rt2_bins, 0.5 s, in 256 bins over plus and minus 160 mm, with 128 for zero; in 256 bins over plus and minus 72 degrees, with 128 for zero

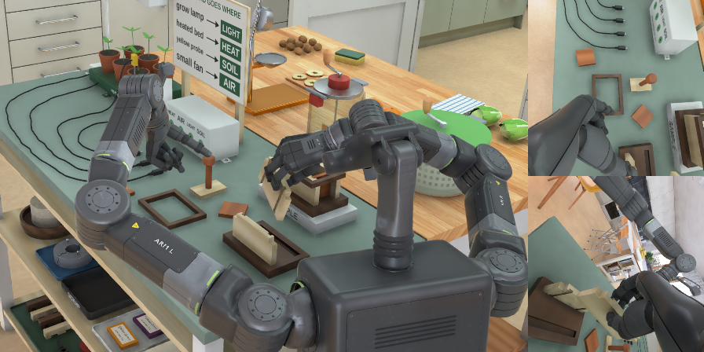R 438 60 177, 48 23 -85, -14 97 18, 9, tips 16 38 123, 22 62 124, 4 61 123, -10 40 66, -21 39 59. L 586 218 173, -19 -75 -64, -66 -39 65, 64, tips 15 7 124, 15 -101 125, 7 -44 74, -10 -40 65, -22 -40 58. Base. Camera -887 557 947, 83 -29 -47, -30 -95 5

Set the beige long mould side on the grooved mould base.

0 134 117 108 129 143 140 255 128 128 128 128 128 128 128 128 128 128 128 128 128 128 128 193 183 96 157 109 119 85 128 128 128 128 128 128 128 128 128 128 128 129 128 129 129 128 128 128
